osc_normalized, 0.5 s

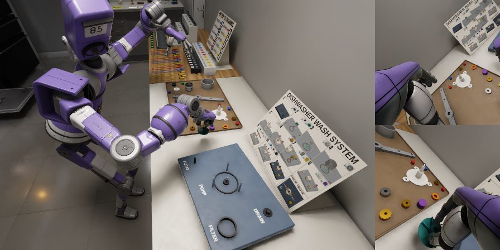R 573 -50 95, 0 0 -100, 77 64 0, 7, tips 15 29 124, 18 57 126, 6 45 63, -10 43 55. L 419 238 333, 0 0 -100, -100 0 0, 96, tips 15 12 123, 21 -106 124, 4 -106 125, -13 -107 122. Base. Camera 561 -744 730, -7 74 -66, 100 9 -1

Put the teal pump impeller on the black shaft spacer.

[0.254, -0.681, 0.159, -0.001, -0.005, -0.502, 1.00, 0.008, -0.002, 0.000, 0.000, 0.000, 0.000, 0.000, 0.000, 0.000, 0.000, 0.000, 0.000, 0.000, 0.000, 0.000, 0.000, 0.000, 0.000, -1.00, 0.000, 0.000, 0.000, 0.000, 0.000, 0.000, 0.000, 0.000, 0.000, 0.000, 0.000, 0.000, 0.000, 0.000, 0.000]
